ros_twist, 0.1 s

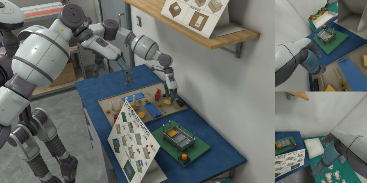R 637 -105 645, 0 1 -100, 100 0 0, 119, tips 21 -14 152, 30 130 154, 6 130 155. L 689 517 135, -4 0 -100, -70 71 3, 22, tips 22 -28 153, 22 -87 155, 9 -54 92. Base. Camera 1058 -808 1118, -34 76 -56, 92 38 -6

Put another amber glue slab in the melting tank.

right_twist: {linear: {x: 0.000, y: 0.000, z: 0.000}, angular: {x: 0.00, y: 0.00, z: 0.00}}
right_gripper: {position: 0.119}
right_thumb: {thumb_x: 0.000, thumb_y: 0.000, thumb_z: 0.000}
right_index: {index_x: 0.000, index_y: 0.000, index_z: 0.000}
right_middle: {middle_x: 0.000, middle_y: 0.000, middle_z: 0.000}
left_twist: {linear: {x: -0.075, y: 0.214, z: -0.007}, angular: {x: 0.02, y: -0.03, z: 1.14}}
left_gripper: {position: 0.022}
left_thumb: {thumb_x: 0.000, thumb_y: 0.000, thumb_z: 0.000}
left_index: {index_x: 0.000, index_y: 0.000, index_z: 0.000}
left_middle: {middle_x: 0.000, middle_y: 0.000, middle_z: 0.000}
cmd_vel: {linear: {x: 0.000, y: 0.000}, angular: {z: 0.00}}
